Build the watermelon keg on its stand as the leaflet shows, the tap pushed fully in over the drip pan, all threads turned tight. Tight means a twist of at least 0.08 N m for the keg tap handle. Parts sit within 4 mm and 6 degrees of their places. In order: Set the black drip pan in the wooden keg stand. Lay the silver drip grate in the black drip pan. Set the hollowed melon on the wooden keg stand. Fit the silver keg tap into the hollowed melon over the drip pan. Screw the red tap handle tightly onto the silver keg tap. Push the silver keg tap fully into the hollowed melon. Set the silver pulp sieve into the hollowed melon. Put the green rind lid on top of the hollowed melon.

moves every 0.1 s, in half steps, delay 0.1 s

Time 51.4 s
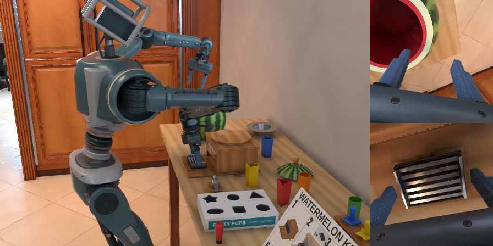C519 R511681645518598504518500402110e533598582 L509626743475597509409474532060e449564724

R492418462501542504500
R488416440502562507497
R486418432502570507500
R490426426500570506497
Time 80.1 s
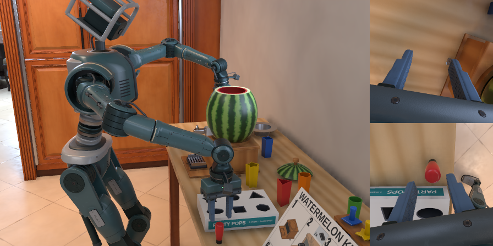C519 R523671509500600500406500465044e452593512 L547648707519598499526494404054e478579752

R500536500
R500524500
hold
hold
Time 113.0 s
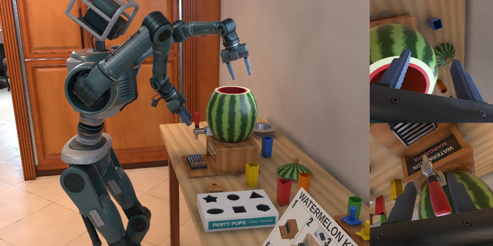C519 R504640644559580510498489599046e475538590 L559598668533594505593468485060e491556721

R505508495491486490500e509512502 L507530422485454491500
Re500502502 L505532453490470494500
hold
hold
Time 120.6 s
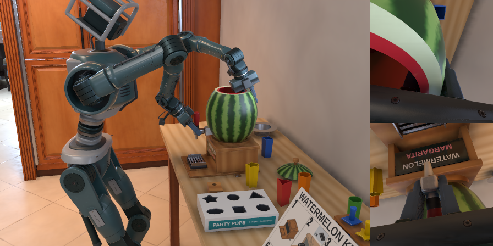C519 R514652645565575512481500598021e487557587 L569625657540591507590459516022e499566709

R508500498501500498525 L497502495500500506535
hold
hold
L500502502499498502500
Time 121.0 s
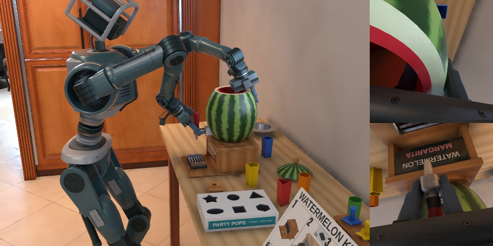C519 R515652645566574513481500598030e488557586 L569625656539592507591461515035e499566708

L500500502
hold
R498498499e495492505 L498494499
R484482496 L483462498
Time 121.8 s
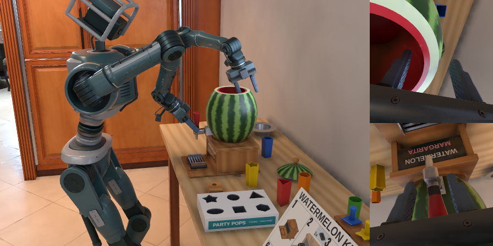C519 R509645644566574513481499598046e485552585 L564612655538592507591462517057e496560710

R487446429463458515497 L491406504502504501500
R511458419459450518500e434430417 L510440531507520504500
R529470425461450518500e437444437 L526480562515536509500
R543478434465450517500e452466448 L535504582515544511497
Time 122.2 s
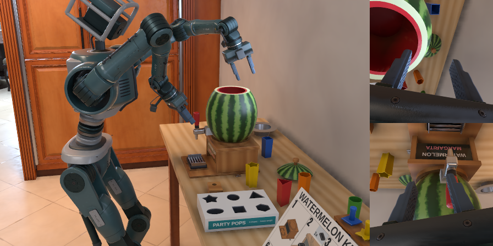C519 R505634632556582511457517589043e474537572 L561594657537593507592462511057e493553710

R549482440469450516500e480498437 L534510578515546511500
R551486440473450515497e506536414 L532512570515546509500
R553490439473448517500e523570400 L523538552516548508500
R557492439473444517500e528590406 L515568535517548510500
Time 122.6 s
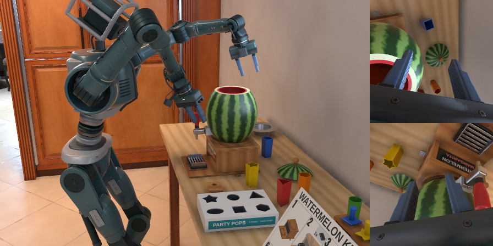C519 R515630618542590509428528563040e469536558 L568596673532595506593470477054e493557716

R565492437472438519500e527598419 L509570520513542509500
R569490429474434521500e524586447 L504540509507522504500
R570488427477430522500
R572484424479426524500
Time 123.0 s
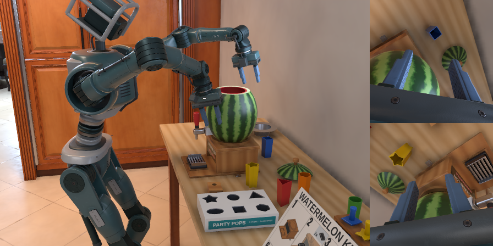C519 R527629605525597505406524523040e474554542 L570607678528596506584479451054e495563719

R570480425482426525500
R570472423486426526500
R554472437491438521500
R527484467497466511500
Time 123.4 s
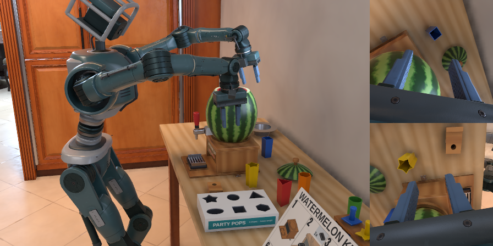C519 R541624589505600501404505471040e479562543 L570607678528596506584479451054e495562719

hold
hold
R502500500
B503501503
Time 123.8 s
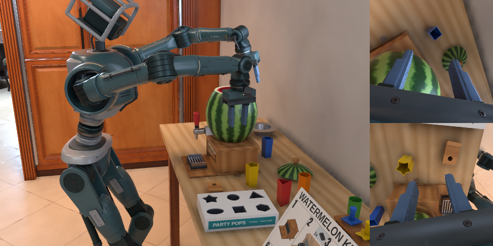C519 R544622584499600500410499457040e481563546 L570607678528596506584478451054e495562719

B512504511
B525510523
B539516534
B549522543
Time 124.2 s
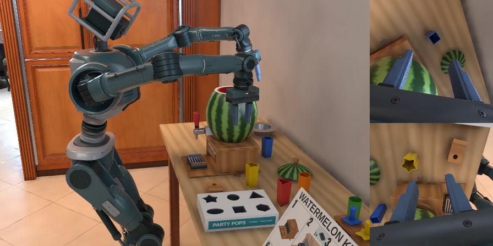C519 R550622589500600500411500454040e488563549 L573606684528596507586478453054e497562723

B554524549
B556525551
B553523548
B546520542
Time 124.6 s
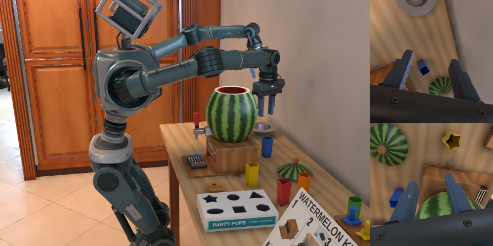C519 R578622618500600500418500443040e522563569 L588607714527596511591478465054e507562742

B535515532
B521509520
hold
hold
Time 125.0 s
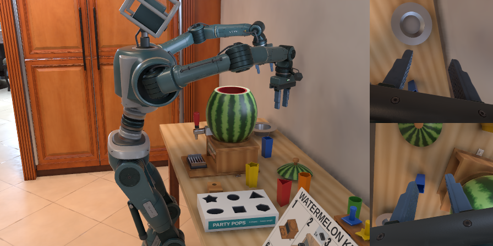C519 R596623641499600500424499435040e544563586 L596608738525596513594479474054e512562757

hold
hold
hold
hold
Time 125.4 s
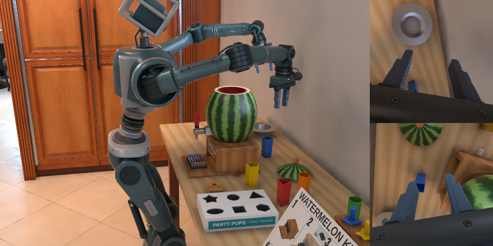C519 R595622640500600500424500435040e544563586 L595607737526596513594478474054e512562757

hold
hold
hold
R520538486500512500500 L502538504502514504500
R541576471500526500500 L502574506506528508500
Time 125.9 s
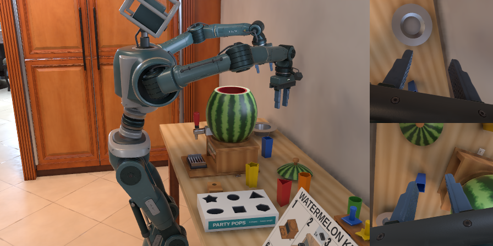C519 R596623640500600500424500435040e544563586 L596607737526596513594479474054e512562757

R553598463500534502500 L504598508508534510500
R553594465500532500500 L504594506508536508500
R549594465500532500500 L502592508506536508500
R545586467500530500500 L502592508506536508500
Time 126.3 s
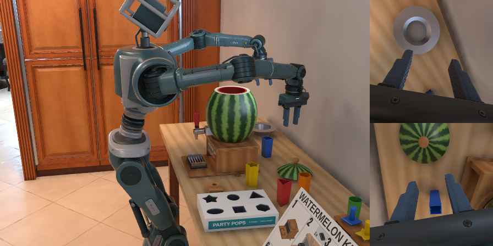C519 R606642633499600500411499454040e547573588 L596627739522597512586487450054e514570759

R530556479500520500500 L502594508506534508500
R514522492 L502596508506536508500
L502592508504536508500
R498498500 L502592508504536508500
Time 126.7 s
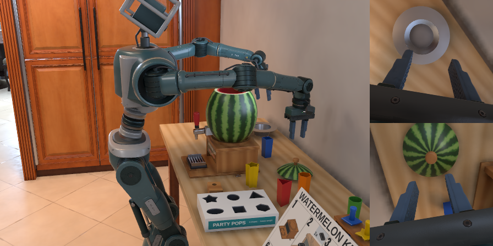C519 R611652629499600500406499465040e549582591 L596646740519598511570494429054e516580759

L502592508504534508500
L502586506504532508500
L500554504502522504500
L500520500
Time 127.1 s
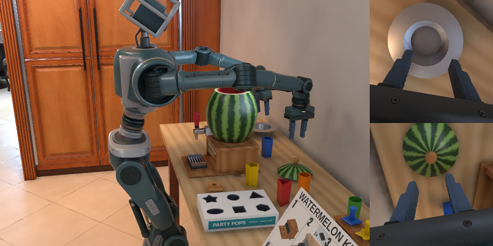C519 R611652629499600500406499465040e549581591 L597664742515598509552500415054e518590757

L500500500
hold
hold
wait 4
L502536508502500502500
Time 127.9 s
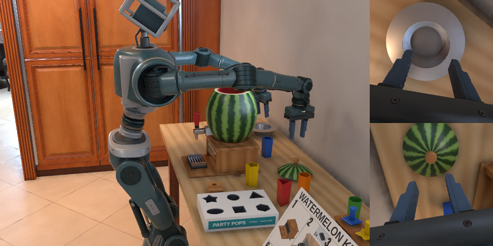C519 R611652629499600500406499465040e549581591 L597665742516598509550500414054e518592756

L504570514
L502586514
L502574512
L500562506
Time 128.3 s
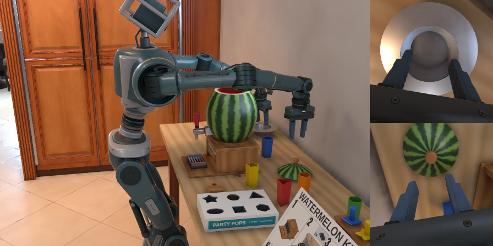C519 R611652629499600500406499465040e549581591 L597678744514598510550501414054e519599753

L500552502
L500530500
L500510500500500500513
hold
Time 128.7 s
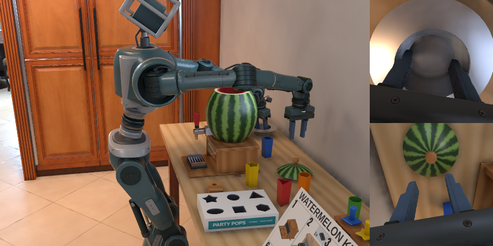C519 R611652629499600500406499465040e549581591 L597687745515598510550501414060e520605750

L500500500
hold
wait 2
L500488500
L500472500
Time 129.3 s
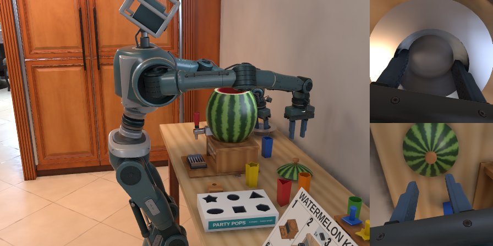C519 R611652629499600500406499465040e549581591 L597687745515598510550501414064e520605750

L502442500
L500418498500502500500e493444526
L494400490500510500500
L484398480500522502500
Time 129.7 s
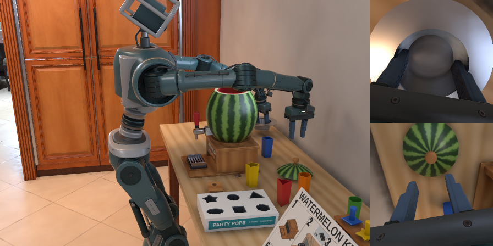C519 R611652629499600500406499465040e549581591 L597677745515598510550501413064e519598753

L475402463500528502500
L467406453500530502500
L461414443500530502500
L457418439500530502500
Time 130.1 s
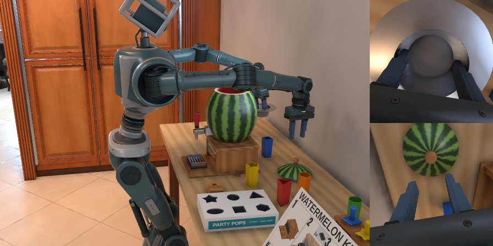C519 R611652629499600500406499465040e549581591 L592656738515599507534502406064e516586760

L455422435498528502500
L453424433498528502500
L451426431498530500500
L453426433500530500500e490456498
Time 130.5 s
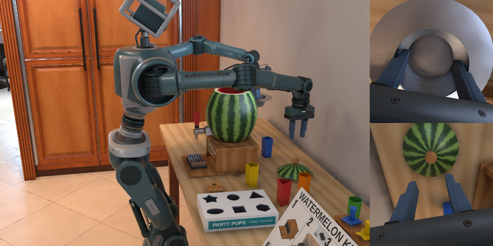C519 R611652629499600500406499465040e549581591 L583640725515599503514501401064e512577763

L453426433500528500500
L453426431500528500500
L451428431498528500500
L451426433498530500500
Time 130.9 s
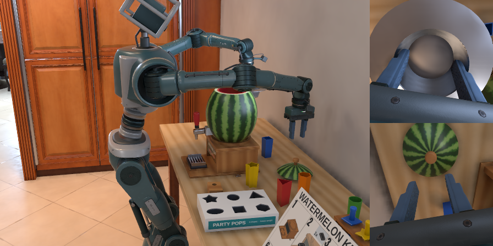C519 R611652629499600500406499465040e549581591 L574625711516599500493501400064e511568762

L451426433500530500500
L453426433500530500500
L451428431500528500500
L449432429498528500500e501460470
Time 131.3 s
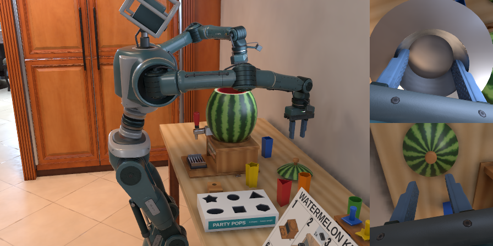C519 R611652629499600500406499465040e549581591 L564610697516599496472501404064e510561759

L449448429498528498500
L453466433500528498500
L469484457500518498500
L488496484
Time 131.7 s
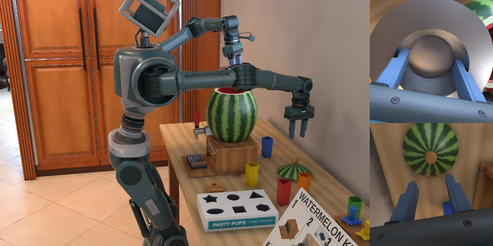C519 R611652629499600500406499465040e549581591 L553598682516598492453501412064e511554752

R500500500
L502500502
hold
hold
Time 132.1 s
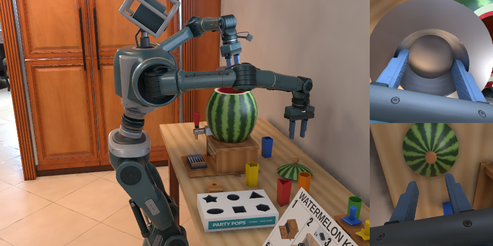C519 R611652629499600500406499465040e549581591 L552598680516598492451501413064e511554752

L493502460
L486506420500500502500
L480508396
L482510398e522484416
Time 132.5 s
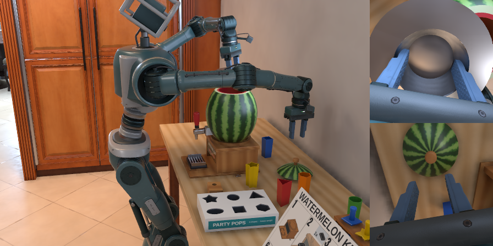C519 R611652629499600500406499465040e549581591 L550599670515598492451500413064e514553746

L484520410
L487536428
L491554456
L496564484
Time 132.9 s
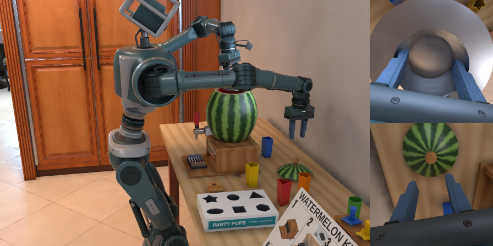C519 R611652629499600500406499465040e549581591 L547604652515598492451501413064e518552730

L500554498
L500536500
L500516500
hold
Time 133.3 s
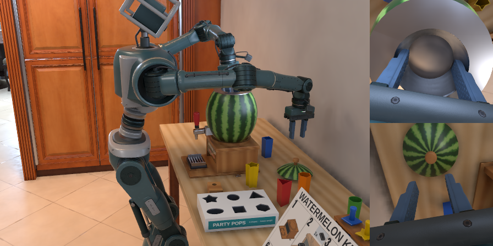C519 R611652629499600500406499465040e549581591 L547614652516598492451501413064e521556729

hold
L500504500500500500490
L500504500500500500490
L500504500500500500490
hold
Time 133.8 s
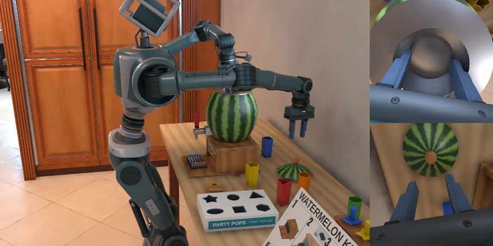C519 R611652629499600500406499465040e549581591 L547614651516598492451501413054e521557729

R500504500 L500492502
R498524502 L500460502
R496546504 L500428500
R494558504 L500422500
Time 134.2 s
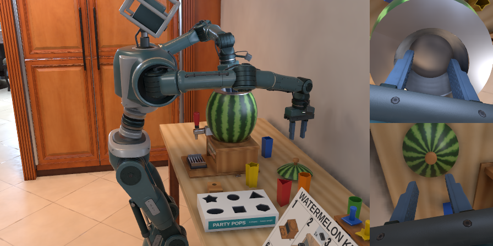C519 R611653629499600500406499465040e549582591 L547611652516598492451501413051e520556729

R496556502 L500436500e484470494
R498538502 L500464500
L500486500
R500500500
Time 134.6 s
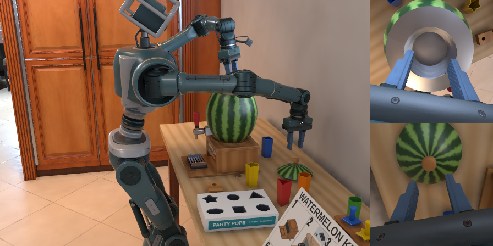C519 R610664629499600500406499465040e550588592 L547598652516598492451501413051e518550728

hold
R500504496
R504524486
R506544478
